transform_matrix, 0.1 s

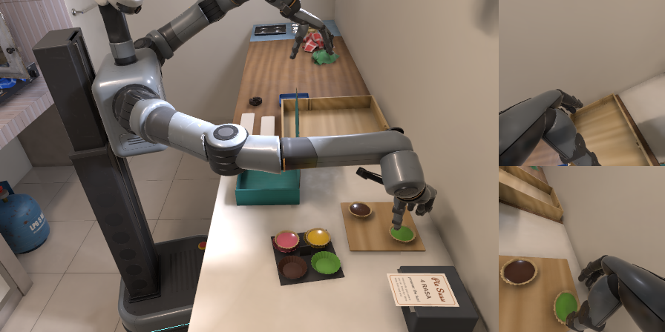R 678 -525 78, 2 1 -100, 86 50 2, 60, tips 17 9 124, 27 85 125, 6 85 125, -13 40 66. L 605 -24 336, 0 0 -100, -100 0 0, 96, tips 17 13 122, 29 -106 123, 6 -107 125, -18 -107 121. Base. Camera 226 -1103 712, 11 81 -57, 98 -19 -8
right matrix: -0.504 0.864 0.016 0.678 0.864 0.504 0.014 -0.525 0.004 0.021 -1.000 0.078; gripper: 0.060; thumb: 0.017 0.009 0.124; index: 0.027 0.085 0.125; middle: 0.006 0.085 0.125; ring: -0.013 0.040 0.066
left matrix: 0.000 -1.000 0.000 0.605 -1.000 0.000 0.000 -0.024 0.000 0.000 -1.000 0.336; gripper: 0.096; thumb: 0.017 0.013 0.122; index: 0.029 -0.106 0.123; middle: 0.006 -0.107 0.125; ring: -0.018 -0.107 0.121
base: 0.000 0.000 0.000

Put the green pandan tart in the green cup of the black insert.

right matrix: -0.504 0.864 0.017 0.677 0.864 0.503 0.012 -0.526 0.002 0.020 -1.000 0.073; gripper: 0.061; thumb: 0.017 0.006 0.124; index: 0.028 0.087 0.125; middle: 0.006 0.087 0.125
left matrix: -0.001 -1.000 0.000 0.606 -1.000 0.001 0.000 -0.024 0.000 0.000 -1.000 0.336
